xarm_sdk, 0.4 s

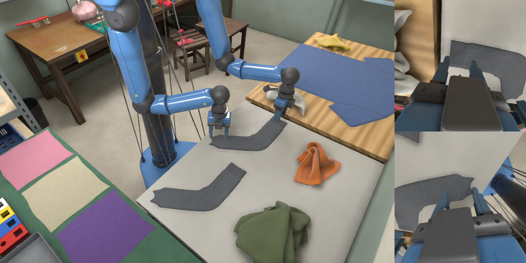R 353 -51 204, 0 0 -100, -87 -50 0, 56. L 519 222 203, 0 0 -100, -4 -100 0, 50. Base. Camera 780 -716 1047, -44 53 -72, 79 61 -3
right.set_servo_cartesian([353.0, -50.7, 204.0, 180.0, 0.0, -60.2])
right.set_gripper_position(506)
left.set_servo_cartesian([519.4, 222.1, 202.9, 179.9, -0.2, -2.0])
left.set_gripper_position(449)
base.move(0.0, 0.0, 0.0)

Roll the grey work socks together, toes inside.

right.set_servo_cartesian([364.0, -46.1, 178.8, 180.0, 0.0, -60.1])
right.set_gripper_position(452)
left.set_servo_cartesian([521.0, 217.8, 178.8, 180.0, -0.2, -2.0])
left.set_gripper_position(413)
